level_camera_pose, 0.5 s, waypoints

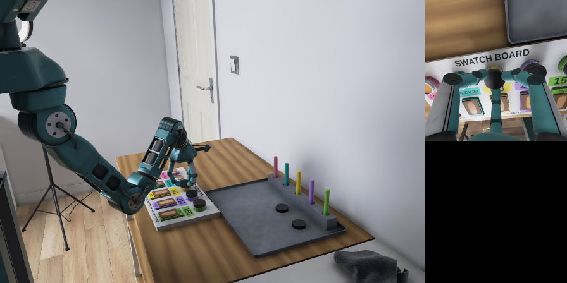R -129 567 1216, 2 100 2, -32 2 -95, 32, tips 0 -26 151, 18 10 148, -23 13 151. Base. Camera 618, -2 32 95, 100 6 0
R468642554502600502468502405032t500500500i500500500m500500500 B500500500

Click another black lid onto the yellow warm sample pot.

R468643555502600502468502405017t500527487i472484482m534480478
